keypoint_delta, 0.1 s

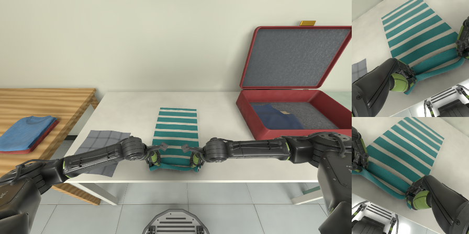R 84 596 249, -20 93 -32, 0 33 95, 0, tips 20 45 122, 24 59 126, 3 53 123, -13 51 121, -27 53 109. L -93 594 257, 19 93 -32, -1 -32 -95, 0, tips 24 -46 122, 26 -60 127, 5 -49 122, -12 -50 122, -27 -52 109. Base. Head 0 46. Camera 625, 0 72 69, 100 0 0

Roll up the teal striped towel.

R500505517500486472500490470t500528485i496478490m501494497r500501500l500500500 L500505518500486471500491469t496472484i493523490m500503499r500501500l500501500 E500499
